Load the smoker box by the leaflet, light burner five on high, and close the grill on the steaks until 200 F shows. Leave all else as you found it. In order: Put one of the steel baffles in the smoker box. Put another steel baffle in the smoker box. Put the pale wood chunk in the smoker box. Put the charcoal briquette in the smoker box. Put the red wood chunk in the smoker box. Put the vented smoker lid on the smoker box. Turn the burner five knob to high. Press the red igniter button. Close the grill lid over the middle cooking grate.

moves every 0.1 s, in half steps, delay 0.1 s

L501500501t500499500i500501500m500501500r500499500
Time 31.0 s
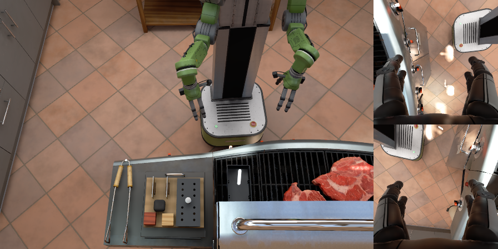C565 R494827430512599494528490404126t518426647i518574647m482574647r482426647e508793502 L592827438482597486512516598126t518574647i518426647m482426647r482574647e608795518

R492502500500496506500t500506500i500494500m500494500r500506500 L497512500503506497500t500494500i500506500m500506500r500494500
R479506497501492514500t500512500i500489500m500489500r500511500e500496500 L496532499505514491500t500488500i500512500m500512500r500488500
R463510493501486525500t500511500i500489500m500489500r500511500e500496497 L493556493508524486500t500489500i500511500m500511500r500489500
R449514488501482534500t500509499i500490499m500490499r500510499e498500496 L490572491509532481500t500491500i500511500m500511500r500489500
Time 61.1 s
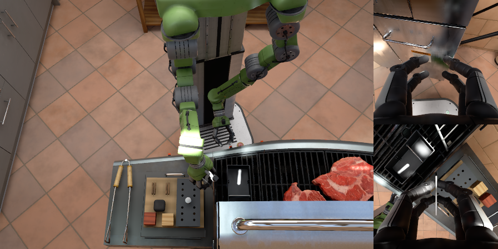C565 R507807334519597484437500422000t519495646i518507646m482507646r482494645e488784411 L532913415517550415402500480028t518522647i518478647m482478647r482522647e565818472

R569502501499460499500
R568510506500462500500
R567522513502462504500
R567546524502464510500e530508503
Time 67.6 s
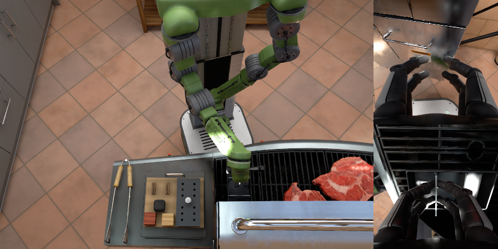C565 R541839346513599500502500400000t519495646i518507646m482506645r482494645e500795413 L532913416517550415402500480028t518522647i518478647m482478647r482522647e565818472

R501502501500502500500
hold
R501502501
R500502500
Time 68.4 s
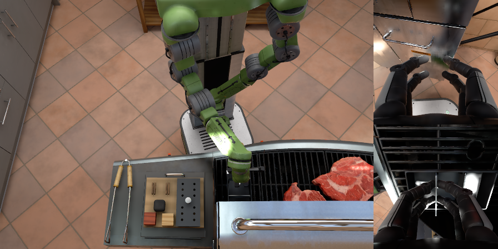C565 R541840345513599500501500400000t519495646i518507646m482506645r482494645e501795413 L532913415517550415402500480028t518522647i518478647m482478647r482522647e565818472

R500498506
R500498506
R499500504500500500500
R500502503
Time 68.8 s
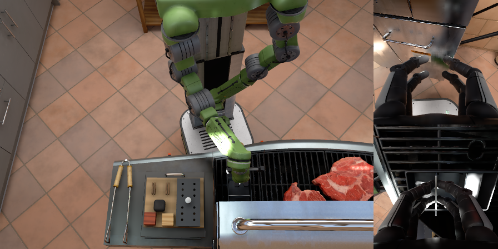C565 R541840346513599500501500400000t519495646i518507646m482506646r482494645e500796413 L532913415517550415402500480028t518522647i518478647m482478647r482522647e565818472

hold
R501502501
hold
hold
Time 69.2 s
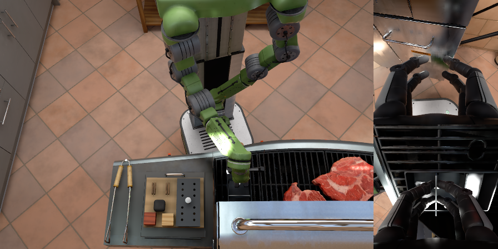C565 R541841345513599500501500400000t519495646i518507646m482506646r482494645e500796413 L532913415517550415402500480028t518522647i518478647m482478647r482522647e565818472

hold
R499500501
R499504501
R500508503
R500510503
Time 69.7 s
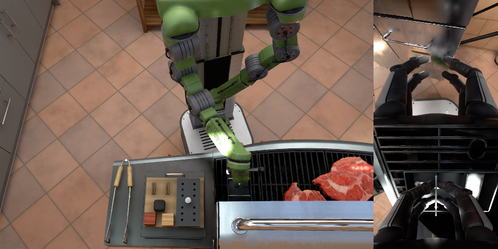C565 R541842345513599500501500400000t519495646i518507646m482506646r482494645e500796413 L532913415517550415402500480028t518522647i518478647m482478647r482522647e565818472

R500510503
R499512501
R500510503
R500510503
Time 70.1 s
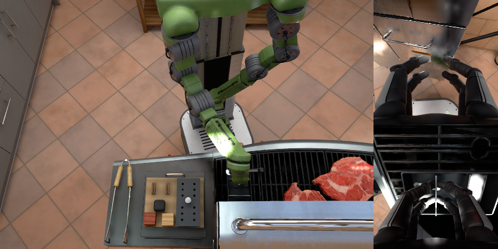C565 R541844345513599500501500400000t519495646i518507646m482506646r482494645e500797413 L532913415517550415402500480028t518522647i518478647m482478647r482522647e565818472

R500510503
R500512503
R500510503
R500506503
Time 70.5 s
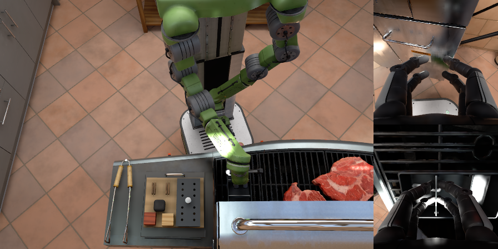C565 R541847345513599500501500400000t519495646i518507646m482506646r482494645e500799414 L532913415517550415402500480028t518522647i518478647m482478647r482522647e565818472

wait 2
Rt500519489i500472483m500475486r500523487
R500498503t500505498i500493497m500494498r500506498
Rt500499500i500501500m500501500r500499500
R499496501t500499500i500501500r500499500
Rt500498499i500501499m500501499r500499499
